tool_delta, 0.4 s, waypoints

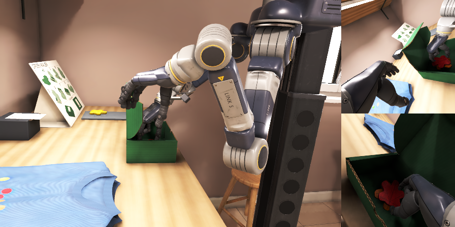R -59 303 825, 0 100 0, -81 0 -58, 33, tips 15 13 124, 15 76 125, 6 45 62, -10 43 56, -22 42 51. L -53 139 577, -25 95 18, 78 31 -54, 78, tips 15 0 125, 21 -93 126, 4 -93 126, -12 -94 121, -27 -93 108. Base. Camera 331, 2 23 97, 100 -7 0

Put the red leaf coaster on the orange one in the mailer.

R500500501500500500525t500485500i500525499m500498507r500499505l500499504 L500500500500500500499t500500500i500501500m500500500r500501500l500498500 B500500500
